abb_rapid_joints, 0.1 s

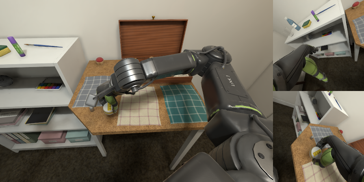R joints 93 48 -82 134 -117 83 -110, 404 -108 66, 2 0 -100, 96 29 1, 41, tips 15 17 124, 24 74 125, 6 73 125, -10 42 56, -22 42 51. L joints 91 53 -58 107 71 -98 47, 499 251 185, 0 0 -100, -100 0 0, 96, tips 15 12 123, 21 -106 124, 4 -106 125, -13 -107 122, -28 -104 102. Torso joints 234. Base. Head -31 43. Camera 92 -42 428, 62 -38 -68, -52 -85 0
T_ROB_R: MoveAbsJ [92.9,48.1,-82.0,134.0,-117.1,82.7,-109.9], vmax, fine, tool0;
T_ROB_R: g_MoveTo 41.4;
T_ROB_R: Set_thumb [15.1,17.0,124.4];
T_ROB_R: Set_index [23.5,73.8,125.3];
T_ROB_R: Set_middle [6.2,72.9,125.4];
T_ROB_R: Set_ring [-9.9,41.5,56.1];
T_ROB_R: Set_little [-21.8,41.5,50.9];
T_ROB_L: MoveAbsJ [91.1,53.5,-57.9,107.2,71.0,-97.6,46.6], vmax, fine, tool0;
T_ROB_L: g_MoveTo 96.0;
T_ROB_L: Set_thumb [15.1,12.0,123.1];
T_ROB_L: Set_index [21.1,-105.7,124.2];
T_ROB_L: Set_middle [4.0,-106.2,125.3];
T_ROB_L: Set_ring [-12.5,-106.9,121.5];
T_ROB_L: Set_little [-28.1,-104.4,102.2];
Set_torso [233.8];
Set_base [0.0,0.0,0.0];
Set_head [-31.4,43.1];

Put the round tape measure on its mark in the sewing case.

T_ROB_R: MoveAbsJ [94.7,53.3,-82.7,133.3,-116.0,83.3,-109.3], vmax, fine, tool0;
T_ROB_R: g_MoveTo 27.0;
T_ROB_R: Set_thumb [16.2,34.6,121.4];
T_ROB_R: Set_index [22.7,66.0,124.5];
T_ROB_R: Set_middle [6.1,64.3,123.3];
T_ROB_R: Set_ring [-9.9,43.4,55.3];
T_ROB_R: Set_little [-21.4,41.6,50.7];
Set_base [0.1,0.0,0.0];
